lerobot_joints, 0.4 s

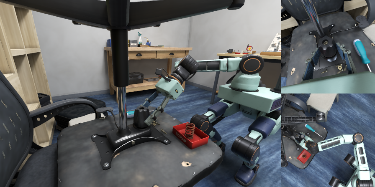R joints 56 97 98 110 47 -73 57, 698 -29 622, 73 -3 -68, -3 -100 1, 66. Torso joints 21. Base. Camera 942 390 886, -45 -83 -33, -88 47 0
{"j1.pos": 55.7, "j2.pos": 96.8, "j3.pos": 97.7, "j4.pos": 109.7, "j5.pos": 47.1, "j6.pos": -73.0, "j7.pos": 57.2, "grip.pos": 48, "t1.pos": 21.5, "forward.pos": 0.0, "left.pos": 0.0, "turn_left.pos": 0.0}

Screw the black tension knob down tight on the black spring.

{"j1.pos": 42.0, "j2.pos": 95.3, "j3.pos": 96.8, "j4.pos": 102.6, "j5.pos": 38.4, "j6.pos": -94.1, "j7.pos": 82.7, "grip.pos": 42, "t1.pos": 20.4, "forward.pos": -0.1, "left.pos": 0.0, "turn_left.pos": 0.0}
